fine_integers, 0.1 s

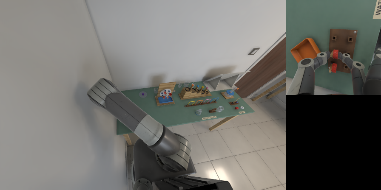R 463 167 51, 22 -17 -96, -98 -4 -22, 14, tips 0 -20 176, 30 125 157, 0 17 178, -30 125 157. Base. Camera 15 146 998, 61 -9 -79, -14 -99 0
46299,16725,5076,-22044,21473,-4349,1419,0,-2015,17604,3034,12490,15676,0,1735,17826,-3034,12452,15682,0,0,0

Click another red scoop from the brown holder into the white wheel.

46445,16720,5074,-22051,21473,-4353,662,0,-1668,17505,3034,12463,15750,0,1136,17677,-3034,12419,15749,23,0,5
